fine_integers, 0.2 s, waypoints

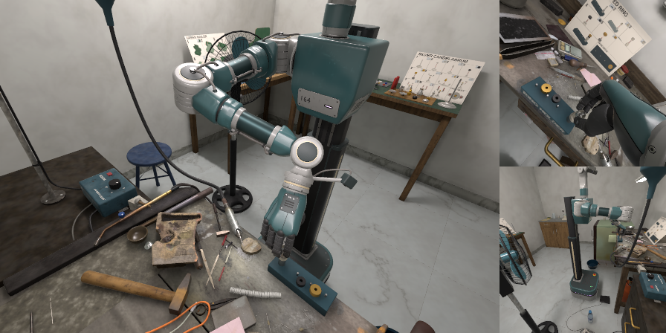R 425 174 890, 1 3 -100, 96 28 2, 13, tips 16 33 124, 21 60 126, 4 61 125, -12 54 122, -28 56 110. Base. Camera 765 335 1371, -62 -53 -58, -68 74 5
42482,17372,89023,-18808,-25028,-490,1291,1573,3260,12407,2116,5968,12570,383,6135,12549,-1249,5419,12162,-2796,5633,10958,0,0,0

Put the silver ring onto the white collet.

42478,17374,87709,-18824,-25064,-275,55,1575,4069,12197,2046,5615,12428,388,5945,12439,-1250,5412,12164,-2789,5630,10959,12,15,-4
